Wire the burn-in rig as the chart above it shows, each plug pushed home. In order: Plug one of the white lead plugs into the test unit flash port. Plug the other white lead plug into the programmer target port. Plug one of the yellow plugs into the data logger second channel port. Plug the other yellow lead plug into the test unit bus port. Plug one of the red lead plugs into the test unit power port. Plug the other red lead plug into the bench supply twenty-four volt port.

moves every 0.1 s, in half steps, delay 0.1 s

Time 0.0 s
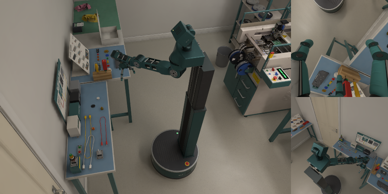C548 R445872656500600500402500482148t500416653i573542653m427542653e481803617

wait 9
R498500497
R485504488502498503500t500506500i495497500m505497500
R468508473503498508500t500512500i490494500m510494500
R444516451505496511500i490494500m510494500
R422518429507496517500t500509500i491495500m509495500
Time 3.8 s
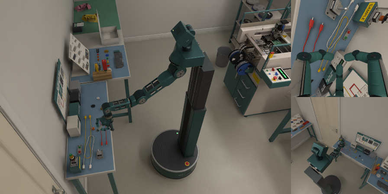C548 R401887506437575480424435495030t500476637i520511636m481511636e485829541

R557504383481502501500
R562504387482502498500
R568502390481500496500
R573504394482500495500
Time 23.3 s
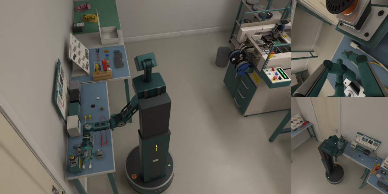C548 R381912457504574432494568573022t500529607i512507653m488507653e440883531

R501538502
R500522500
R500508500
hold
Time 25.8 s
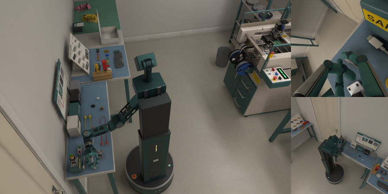C548 R393919449520574436478567571021t500529607i512507652m488507653e437879525

R509508484519498507500t500463527i506503485m495503485
R512508482522498507500t500453527i511506489m489507489
R510506486518500505500i510506492m490506492
R504504492511502502500t500477506
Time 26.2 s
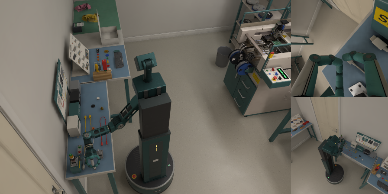C548 R394921447517583447475556579021t500486635i519511639m481511639e439878522

hold
R500500500
hold
hold
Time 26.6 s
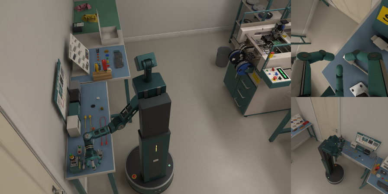C548 R395921446516584448475554580031t500476636i521512637m479512637e439879521

hold
hold
R506488501
R512476504498498501500
R518466505
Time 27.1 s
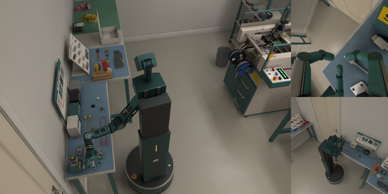C548 R396918446516584448475555580031t500476636i521512637m479512637e441880522

R521460506500500500500
R518464502
R514474500
R507486500
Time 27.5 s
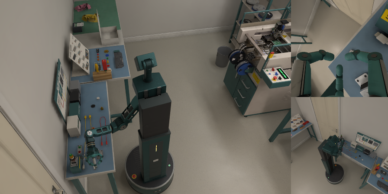C548 R399911447516584448475554580031t500476636i521512637m479512637e443882522

hold
hold
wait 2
R493510504501496502500
R484524508501494502500
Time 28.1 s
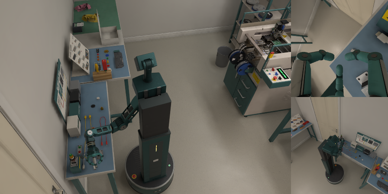C548 R399911447516584448475554580031t500476636i521512637m479512637e443882522

R475534509501492502500
R473536510500490500500
R476532511
R482524509499496498500
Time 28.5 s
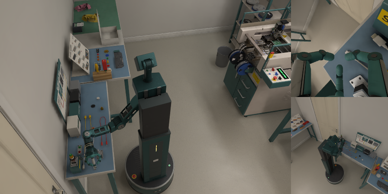C548 R395918449519584449469554578031t500476636i521512637m479512637e437877522

R489516505
R492510503
R497506502
hold
